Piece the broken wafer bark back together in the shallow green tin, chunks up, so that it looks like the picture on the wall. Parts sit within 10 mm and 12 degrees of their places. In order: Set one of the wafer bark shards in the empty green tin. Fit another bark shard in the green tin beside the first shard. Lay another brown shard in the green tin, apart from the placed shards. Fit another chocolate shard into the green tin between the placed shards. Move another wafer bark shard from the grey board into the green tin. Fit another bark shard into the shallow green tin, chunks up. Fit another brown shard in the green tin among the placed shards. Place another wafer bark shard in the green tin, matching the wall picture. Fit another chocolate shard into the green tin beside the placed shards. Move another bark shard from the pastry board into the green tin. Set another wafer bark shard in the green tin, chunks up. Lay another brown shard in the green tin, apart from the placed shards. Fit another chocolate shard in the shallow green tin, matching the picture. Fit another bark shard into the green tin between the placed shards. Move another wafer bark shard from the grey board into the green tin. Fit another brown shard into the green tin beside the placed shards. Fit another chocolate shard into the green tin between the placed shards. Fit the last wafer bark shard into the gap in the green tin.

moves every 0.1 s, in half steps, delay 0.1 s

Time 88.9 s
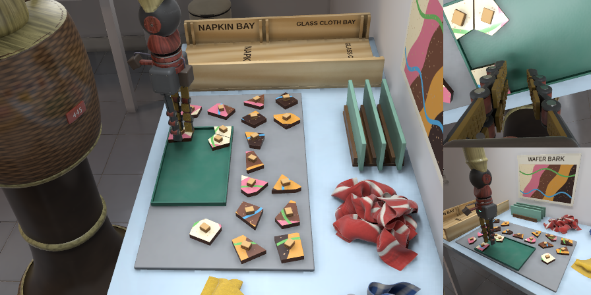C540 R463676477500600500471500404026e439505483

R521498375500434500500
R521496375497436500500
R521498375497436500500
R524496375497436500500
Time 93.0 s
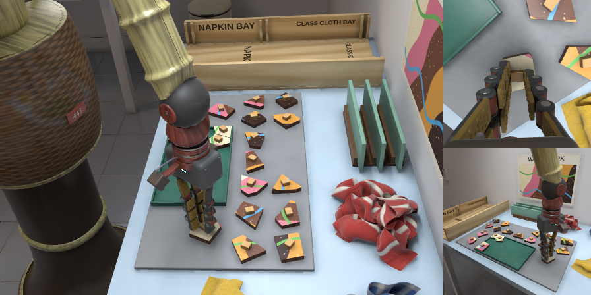C540 R476682415500600500574500433017e437521446

R496460526500524500500
R499466544500544500500
R499476562500562500500
R498488578500578500500
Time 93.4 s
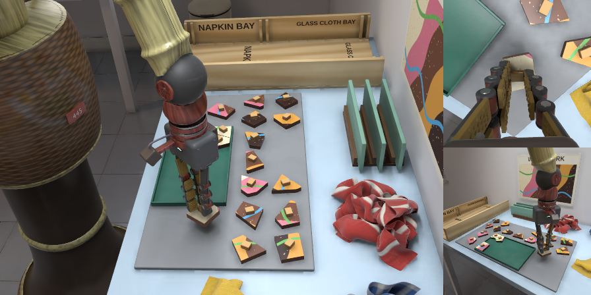C540 R476675421500600500557500418017e435514450

R498494588500588500500
R497496592501594498500
R494498593501594498500
R495498591501594498500
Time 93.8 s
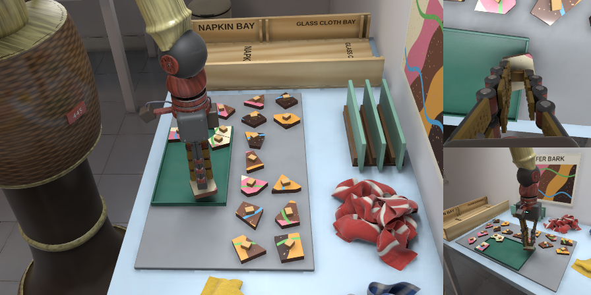C540 R475674439500600499498499400017e437510460

R495496591503596500500
R495496591503596500500
R496496590501596498500
R495498591501594498500
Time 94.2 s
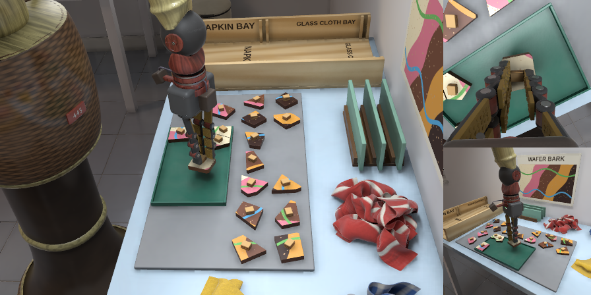C540 R474674460500600499431499428017e440507474

R495498591501594498500
R496498590501596498500
R495498588503594500500
R494496580503586500500
